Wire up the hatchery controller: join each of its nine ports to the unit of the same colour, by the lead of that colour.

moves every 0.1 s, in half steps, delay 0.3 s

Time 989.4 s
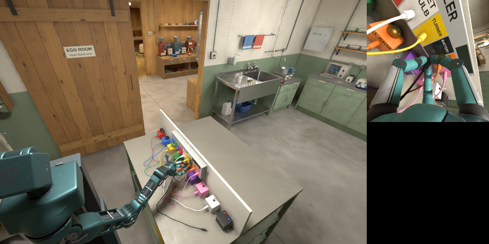C534 R509731451583532546556452432009t500489651i512507651m489506650e432729365

Rm526488482
Rm526488482
Rm526488482
R503498503499500504500i471484476m526488482
R509496505496500507500i471484476m526488482
R515496507494502513500i471484476m526488482
R516498509491502516500i471484476m526488482
R518496510491500516500i471484476m526488482
R516496509493500515500i471484476m526488482
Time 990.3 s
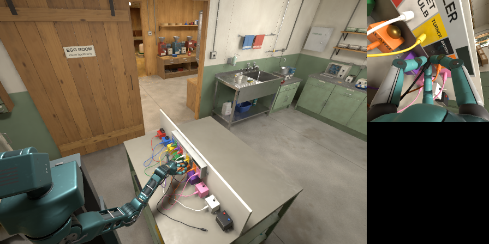C534 R510730452581537545558454433009t500489651i512507651m489506650e435725367

R513496509495500509500i471484476m526488482
R510498506i471484476m526488482
R509500505499500502500i471484476m526488483
R509500505i471484476m526488483
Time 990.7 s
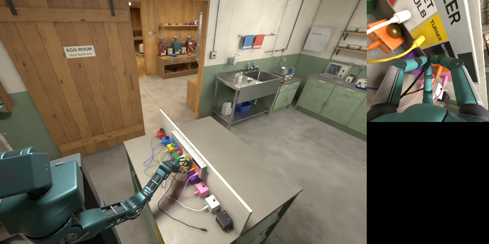C534 R513730454577548542562456435009t500489651i512507651m489506650e440718371

R507498504i471484476m526489483
R507498504t501521487i468483472m530486479
Rt501524484i465481467m533484474
Rt501527482i463480463m536483470
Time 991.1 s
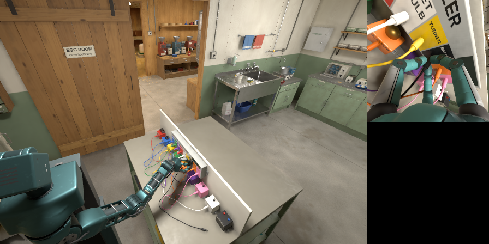C534 R515730455577549542563456436008t500489651i512507651m489506651e441716372

Rm535483470
Rm535483470
R506498502i463480463m535483471
R509498505i463480463m535483471
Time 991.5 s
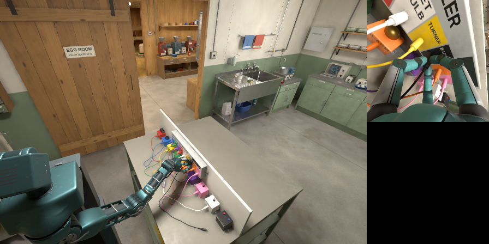C534 R515730455577549542563456436008t500489650i512507651m489506650e441716372

R512498505i463480463m535483471
Ri463480463m535483471
Ri463480462m535483471
R509500505i463480462m535483471
